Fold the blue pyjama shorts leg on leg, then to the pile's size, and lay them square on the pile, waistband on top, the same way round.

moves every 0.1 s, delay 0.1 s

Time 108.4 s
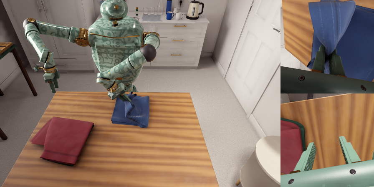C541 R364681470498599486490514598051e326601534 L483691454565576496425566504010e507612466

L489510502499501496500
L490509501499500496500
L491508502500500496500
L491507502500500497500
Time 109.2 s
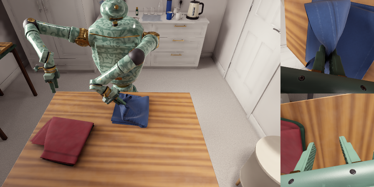C541 R364681470498599486490514598051e326601534 L476697454572569496431572504010e495618468

hold
hold
L497499500499500499500e499506500
L494500501499500498500e496509501
L492502501500500497500e490509503
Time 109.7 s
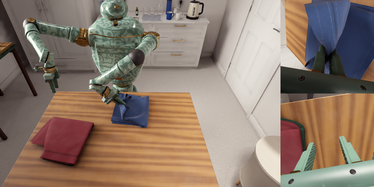C541 R364681470498599486490514598051e326600534 L475697454573568495432573504010e494620468

L491502501500501497500e489510503
L489502501500501497500e488511504
L488502501499500496500e485512506
L488502501499500496500
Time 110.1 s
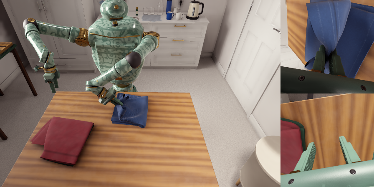C541 R364681470498599486490514598051e326601534 L470698454576565495435576504010e488625470

L487503501500500496500
L487503501500500496500
L488502501499500497500
L489502501499500497500e487510509
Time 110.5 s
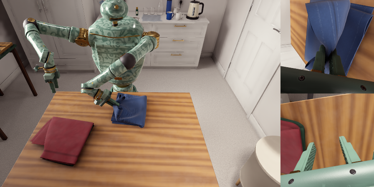C541 R364681470498599486490514598051e326601534 L465699454580560495440580503010e480629474

L490502501500501497500e489514508
L492501501500501498500e492514505
L494501501500500498500e495512504
L497501500e496508503
